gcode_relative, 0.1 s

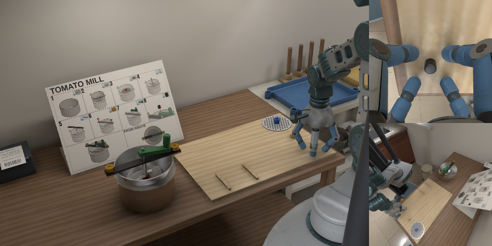R 323 -287 36, 0 0 -100, 49 -87 0, 49, tips 0 -34 158, 34 0 157, 0 34 157, -34 0 158. Camera -303 773 861, 66 -54 -52, -66 -75 -6

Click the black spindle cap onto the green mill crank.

G91 G1 X0.0 Y0.0 Z0.0 A0.0 B0.0 C0.0 S49.6
